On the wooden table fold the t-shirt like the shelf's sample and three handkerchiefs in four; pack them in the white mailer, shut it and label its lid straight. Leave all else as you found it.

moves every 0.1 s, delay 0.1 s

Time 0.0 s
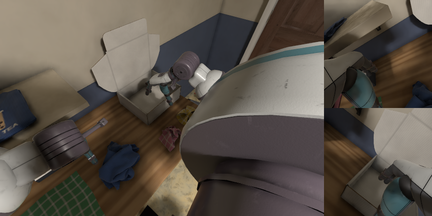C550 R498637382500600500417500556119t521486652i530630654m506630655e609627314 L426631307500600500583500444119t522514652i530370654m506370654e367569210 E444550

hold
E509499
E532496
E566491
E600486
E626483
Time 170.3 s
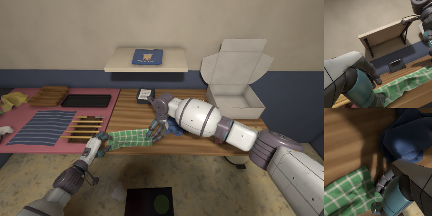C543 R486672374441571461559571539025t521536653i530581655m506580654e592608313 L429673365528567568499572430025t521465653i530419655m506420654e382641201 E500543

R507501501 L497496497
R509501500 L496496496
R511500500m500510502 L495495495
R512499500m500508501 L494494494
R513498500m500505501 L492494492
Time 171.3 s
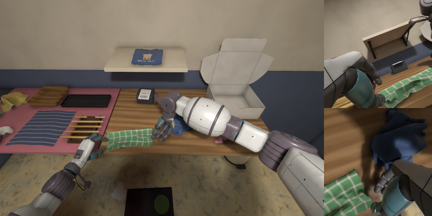C543 R494670374441571461559571539028t521536653i530581655m506587656e599607311 L424669359528567568499572430025t521465653i530419655m506420654e377637195 E500543

hold
hold
R501497501t500496500i500503500m500503500e502495502 L498496499497501502500t500503500i500496500m500496500
R503492502t500493500i500507500m500507500 L497491498494502503500t500507500i500493500m500493500
R504488503t500490500i500510499m500510500 L495486498491504504500t500510500i500490500m500490500
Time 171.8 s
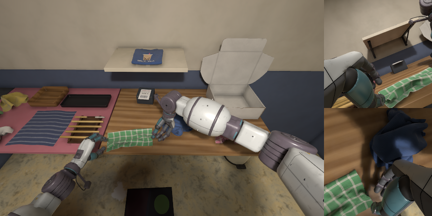C543 R494669374441571461559571539028t521534653i530582655m506582654e600605311 L423668359527570567497570428028t521466653i530418655m506418654e370632197 E500543

R504488502t500489500i500511500m500511500 L495487496488505504500t500512500i500489500m500489500
R504486503500498500500t500488500i500511500m500511500 L494484497488505505500t500512500i500489500m500488500
R504484503502496500500t500488500i500511500m500511500 L494484498488504505500
R503486502504493501500t500488500i500512500m500511500 L494486498490503504500
R503488502507489501500t500488500i500512500m500511500 L494488499493502503500
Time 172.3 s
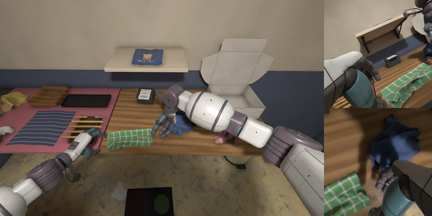C543 R496662375442571460557570543061t521517653i530599655m506599655e602602312 L420661356525583550487554417058t521481653i530403655m506402654e344602213 E500543

R502490502509486501500t500488500i500512500m500512500 L496491500495502502500
R501491501509485501500t500491500i500509500m500509500 L497491502497501502500
R500493501509485501500 L497492503497501502500
R500494501509486501500 L497493504496501501500
R500494501510486501500m500501500e510493499 L497493505496501501500
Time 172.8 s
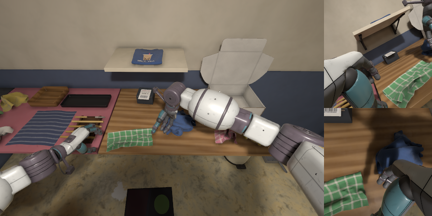C543 R497657376452577458542562566089t521504653i530613655m506613655e606599312 L418657357523588542483547413060t521482653i530402655m506402654e338589221 E500543

R500495500509486501500 L497495505497501502500
R500496500509486501500 L498495506497501502500
R499495500509486502500 L497495506496500502500
R500495500510486502500 L498495506496500501500
R500496500509486501500 L498495505497501502500
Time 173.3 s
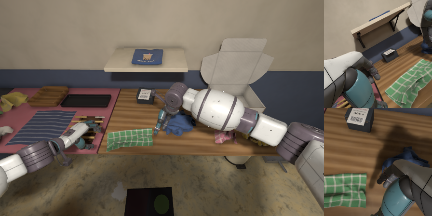C543 R498654376461583461522550584090t521503653i530613655m506613655e611596310 L416654359521591536481540411060t521482653i530402655m506401654e335581228 E500543

R499496499509486501500 L497495506497501502500
R499495500509485501500 L497495506496501501500
R500496500509485501500 L497495506496501501500
R500496500510486501500e510494496 L498495506497500502500
R500496499510486502500 L498495506497500502500
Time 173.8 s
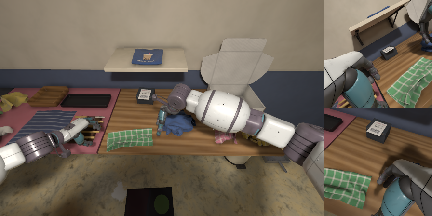C543 R498652377470589466497535594090t521503653i530613655m506613655e615595309 L415651362519593530478534409060t521482653i530402655m506401654e334576233 E500543

R500496499509486502500 L498495505496501502500
R500497499509486501500 L497495506496501502500
R500496500509486501500 L497495506497501502500
R500496500509486501500 L498495506497500501500
R500496499509486501500 L498495505496500501500
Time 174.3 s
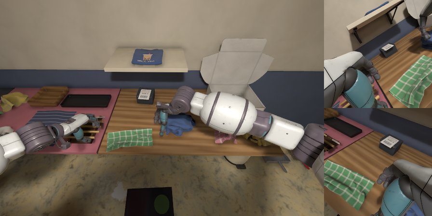C543 R498651377476594475472518594090t521503653i530613655m506613655e619593307 L414649365516596525476528407060t521482653i530402655m506401654e334574237 E500543

R500496499509486501500 L498496506496501502500
R500496499509486501500 L497495506497501502500
R500496500509485502500 L498496506497501502500
R500497499509485502500e509493497 L498495506496500502500
R501496499509486501500 L498495506496500502500
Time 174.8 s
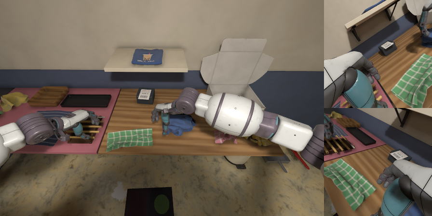C543 R498649377480597485447502585090t521503653i530613655m506613655e623591305 L412647368513597518474521406060t521482653i530402655m506401654e335574241 E500543

R501496499509486501500 L497495506497501501500
R500496499509486501500 L497496505497501501500
R501496500509486501500 L497495506497501502500
R501496500508487501500 L498496505497500502500
R501498500506490501500 L499497504497500501500
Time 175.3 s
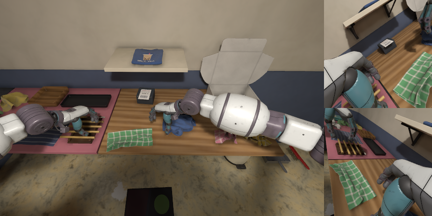C543 R498647377481598497428488568090t521503653i530613655m506613655e627588303 L411644371510599512472515405060t521482653i530402655m506401654e336574245 E500543

R500499499503494501500 L500498502
hold
hold
L499500500
hold
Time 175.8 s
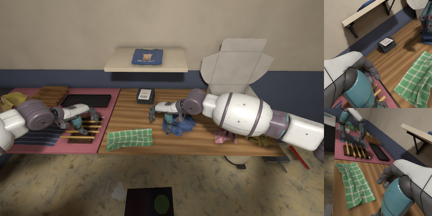C543 R498646377480598500423485562090t521503653i530613655m506613655e627588303 L411644371510599510472513405060t521482653i530402655m506401654e336575245 E500543

hold
R493503500501497499500t501502500i500499500m500498500
R486506500501493498500t501500500i500501500m500499500
R477509500501488497500t501504500i500498500m500498500
R472511500501485497500t500501500i500500499
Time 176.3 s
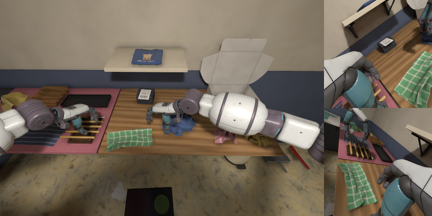C543 R493648377483598499417486554088t522504653i530613655m506612655e623588307 L411644371510599510472513405060t521482653i530402655m506401654e336575246 E500543

R468513500502484496500i500501500m500499500e470499522
R468513499502484496500t500506500i500498500m500497500
R468512499502484496500t500501500m500499500
R469512499502484496500t500503500i500496500m500499500
R469512499502484496500t500497500i500499500
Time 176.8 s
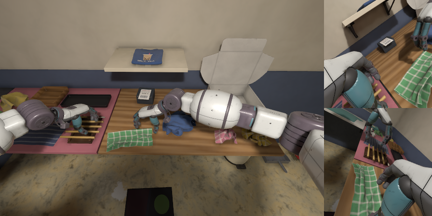C543 R479655376489599498405490530082t522508653i530611655m506610655e609589315 L411644371510599510472513405060t521482653i530402655m506401654e336575245 E500543

R468513500501484497500
R468513499501484497500
R468513499502484496500t500499500e459502515
R469513499502484496500e458500514
R472515499502484496500
